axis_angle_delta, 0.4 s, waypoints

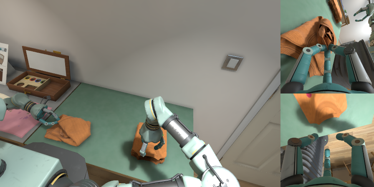R 344 -354 186, 0 0 -100, -71 -70 0, 55, tips 0 -36 147, 31 18 147, -31 18 147. L 427 184 66, 0 -94 -33, 0 -33 94, 1, tips 0 12 145, 6 -4 144, -6 -3 143. Base. Camera -70 -363 819, 76 13 -63, 25 -96 10

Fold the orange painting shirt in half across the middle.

right gripper: 5.5; thumb: 0.0 0.0 0.0; index: 0.0 0.0 0.0; middle: 0.1 0.0 0.0
left position: 0.1 1.0 -0.4; rotation: -0.99 0.10 0.00 1.1; gripper: 0.0; thumb: 0.0 -0.9 -0.5; index: -1.0 0.6 -0.6; middle: 1.0 0.5 -0.6
base: 0.0 0.0 0.0
